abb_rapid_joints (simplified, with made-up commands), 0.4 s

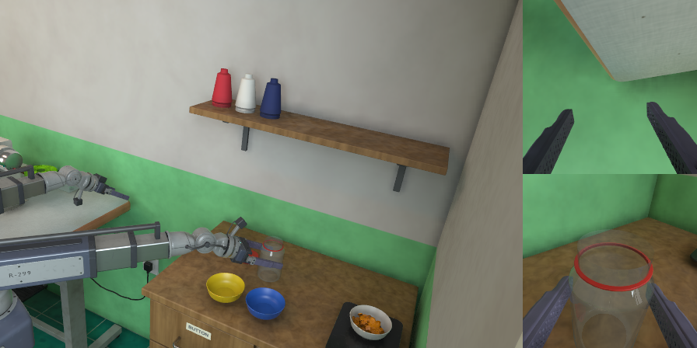R joints 42 78 67 -13 -21 -166, 608 -699 870, 64 -69 -34, -73 -68 0, 80. L joints -12 46 54 0 -34 0, 732 25 819, 81 -17 -56, 21 98 0, 80. Torso joints 462. Camera -422 -1038 1598, 86 34 -39, 41 -90 11
T_ROB_R: MoveAbsJ [42.1,77.9,67.1,-13.1,-20.6,-166.2], v10, fine, tool0;
T_ROB_R: g_MoveTo 80.0;
T_ROB_L: MoveAbsJ [-12.0,46.0,53.8,-0.3,-33.9,0.2], v10, fine, tool0;
T_ROB_L: g_MoveTo 80.0;
Set_torso [462.5];

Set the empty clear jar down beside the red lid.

T_ROB_R: MoveAbsJ [41.6,39.3,28.7,-14.0,-17.8,-165.4], v400, fine, tool0;
